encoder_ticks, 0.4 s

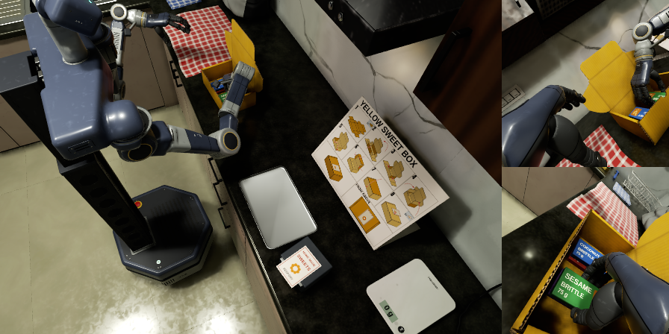R joints -2 58 -56 57 70 -69 -44, 513 125 31, 0 0 -100, 3 100 0, 47, tips 15 15 124, 21 76 125, 4 77 126, -12 77 122, -27 73 109. L joints 92 27 -33 108 89 -91 -49, 397 380 193, 54 -29 -79, -70 37 -61, 96, tips 15 9 124, 21 -103 125, 4 -104 125, -13 -104 122, -28 -103 103. Torso joints 598. Base. Camera 114 -840 1067, 25 48 -84, 89 -46 0
2022,2710,1409,2702,2845,1265,1544,47,15,15,124,21,76,125,4,77,126,-12,77,122,-27,73,109,3099,2350,1671,3279,3064,1018,1489,96,15,9,124,21,-103,125,4,-104,125,-13,-104,122,-28,-103,103,598,0,0,2048

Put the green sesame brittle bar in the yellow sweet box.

2023,2709,1408,2702,2845,1265,1544,56,14,9,124,21,81,125,4,82,126,-12,83,122,-27,78,109,3099,2350,1671,3279,3064,1018,1490,72,15,-4,124,21,-90,125,4,-90,125,-13,-90,122,-27,-95,107,598,0,0,2048
